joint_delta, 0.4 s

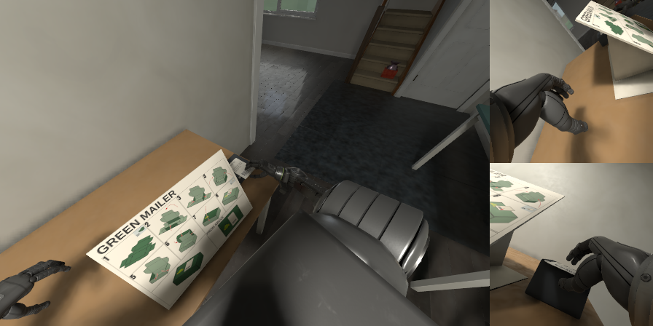R joints -16 38 7 76 -24 53 73, 442 -366 80, 63 57 -52, 56 12 82, 35, tips 12 16 104, 20 63 105, 6 63 105, -8 34 56, -18 33 50. L joints 103 84 -131 117 119 -18 -50, 436 272 173, 17 -20 -97, -62 74 -26, 58, tips 13 -4 105, 18 -75 105, 3 -75 105, -11 -75 102, -23 -75 92. Torso joints 775. Base. Head -41 49. Camera 111 -51 663, 50 -43 -75, -65 -76 0

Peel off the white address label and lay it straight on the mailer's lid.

R501500499499499499500490t500506500i500496500m500495500r500500501l500500501 L500500500500501500500499t499500499i500500500m500500500r500500500l500499499 B500500500
